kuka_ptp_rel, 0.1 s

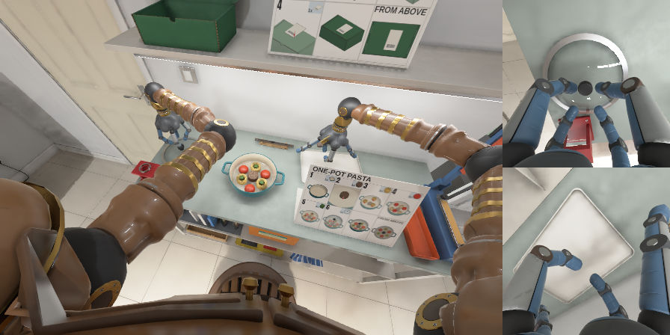R joints 44 82 -102 86 82 -78 43, 751 -275 111, 0 0 -100, 100 1 0, 27, tips 0 -24 163, 137 0 165, 0 23 163, -143 0 160. L joints -14 70 85 77 -69 -90 59, 736 521 112, 0 0 -100, 51 -86 0, 54, tips 0 37 179, 36 0 179, 0 -37 179, -36 0 179. Torso joints 444. Base. Camera 112 10 818, 58 9 -81, 15 -99 0

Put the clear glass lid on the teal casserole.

R: GRIP(27.2)
L: PTP_REL {A1 0.14, A2 -0.47, A3 0.20, A4 -0.47, A5 0.41, A6 0.46, A7 0.23}
L: GRIP(54.2)
